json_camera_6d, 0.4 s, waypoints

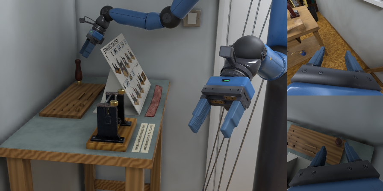R -288 -205 1644, -53 85 9, -34 -30 89, 59. L 136 65 691, -49 75 -44, -72 -5 70, 66. Base. Camera 514, 1 -95 -32
{"right": {"position": [-0.288, -0.205, 1.644], "rotation": [-0.778, -0.437, -0.452, -0.345, -0.305, 0.888], "gripper": 0.059}, "left": {"position": [0.136, 0.065, 0.691], "rotation": [-0.500, -0.659, -0.563, -0.715, -0.053, 0.697], "gripper": 0.066}, "base": [0.000, 0.000, 0.000]}

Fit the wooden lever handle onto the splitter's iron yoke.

{"right": {"position": [-0.291, -0.192, 1.659], "rotation": [-0.771, -0.462, -0.439, -0.328, -0.302, 0.895], "gripper": 0.059}, "left": {"position": [0.135, 0.065, 0.691], "rotation": [-0.504, -0.649, -0.570, -0.711, -0.063, 0.700], "gripper": 0.066}, "base": [0.000, 0.000, 0.000]}
